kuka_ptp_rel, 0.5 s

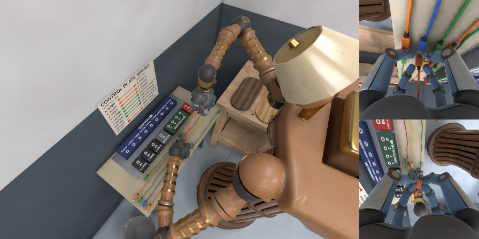R joints 41 107 -77 135 111 -87 -35, 435 -74 370, 0 0 -100, -64 77 0, 13, tips 0 -16 175, 15 8 175, 2 16 175, -13 -8 174. L joints 65 60 -113 130 59 -64 -57, 474 57 36, 8 -48 -87, 59 73 -35, 36, tips 0 27 179, 28 0 179, 0 -28 179, -28 0 179. Torso joints 394. Base. Camera 230 510 1221, 28 -46 -84, -86 -50 -1

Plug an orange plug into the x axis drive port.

R: GRIP(0.0)
R: SET_thumb({thumb_x 1.0, thumb_y 0.5, thumb_z 0.0})
L: GRIP(18.1)
L: SET_thumb({thumb_x 0.0, thumb_y -7.7, thumb_z 0.1})
L: SET_index({index_x -6.7, index_y -0.2, index_z 0.3})
L: SET_middle({middle_x 0.0, middle_y 7.9, middle_z 0.3})
L: SET_ring({ring_x 7.8, ring_y 0.0, ring_z 0.3})
